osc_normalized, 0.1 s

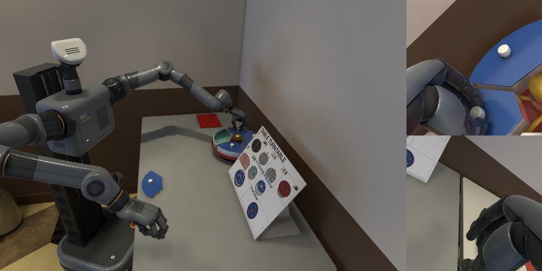R 599 -396 203, 16 2 -99, 98 12 16, 26, tips 16 25 123, 25 68 124, 6 68 124, -13 40 67. L 702 504 105, 0 1 -100, -91 -42 0, 12, tips 17 -32 124, 25 -63 124, 6 -59 124, -14 -43 57. Base. Camera 880 -849 841, -24 83 -51, 96 29 2

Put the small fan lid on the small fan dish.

[0.000, 0.000, 0.000, 0.000, 0.000, 0.000, 0.46, 0.000, 0.000, 0.000, 0.000, 0.000, 0.000, 0.000, 0.000, 0.000, 0.000, 0.000, 0.000, 0.000, 0.000, 0.003, 0.000, 0.000, 0.000, 0.65, -0.001, 0.007, 0.000, 0.000, -0.006, 0.000, 0.000, -0.009, 0.000, 0.000, 0.000, 0.000, 0.000, 0.000, 0.000]
